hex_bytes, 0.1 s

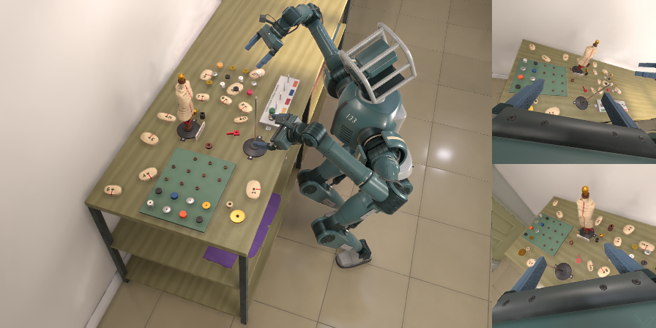R 29 1187 1496, -68 68 -26, -36 0 93, 110. L 66 1155 1067, -66 51 56, 53 -21 82, 110. Base. Camera 1585, 0 78 62, 100 0 0

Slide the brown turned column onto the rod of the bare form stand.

8008008008008008000007D079B7E187C7AB873000800800800
